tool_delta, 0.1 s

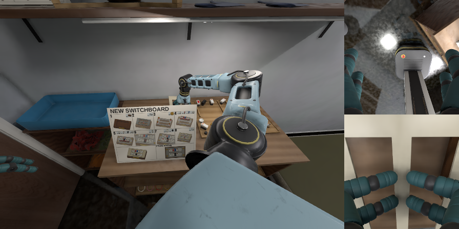R 66 550 574, -6 100 -2, -99 -7 -9, 9, tips 19 -12 109, 19 13 109, -19 13 109, -19 -12 110. L -465 354 76, 0 100 0, 58 0 81, 112, tips 19 66 131, 19 -66 131, -19 -66 131, -19 66 131. Base. Head -54 46. Camera 625, 0 72 70, 100 0 0

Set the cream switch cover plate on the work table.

R499501502503499501491t500508494i500487489m500489492r500510493 L500500500 B500500500 E501500
